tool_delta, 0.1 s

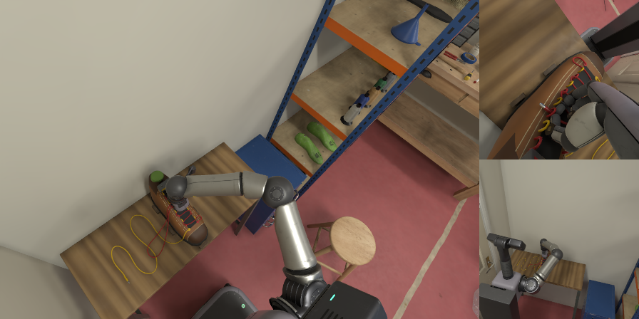R -89 905 369, -47 73 51, 52 69 -50, 0, tips 15 32 90, 16 45 92, 5 37 55, -8 36 48. Base. Camera 1043, 14 84 52, 99 -17 0

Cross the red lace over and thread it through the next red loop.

R500500498500500500502t500496500i499506500m500499506r500498506 B500500500
